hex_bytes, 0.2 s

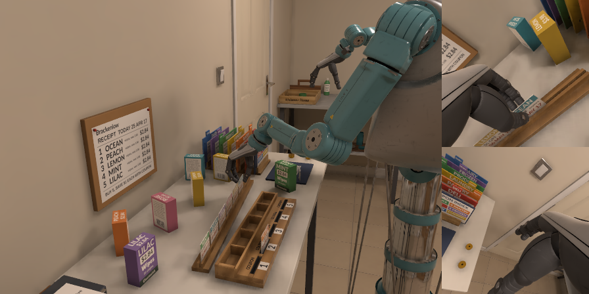R 424 231 1518, 0 100 0, -76 0 65, 96, tips 15 -12 123, 21 106 124, 4 106 125. L 54 489 1168, 0 100 0, 96 0 -28, 13, tips 15 -33 124, 21 -60 126, 4 -61 125. Base. Camera 1406, -1 30 95, 100 3 0

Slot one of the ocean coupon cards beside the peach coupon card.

8008008008008008000008008008008008008008008008008067FF835800800800F588027D58008008327FB80082D801800800800
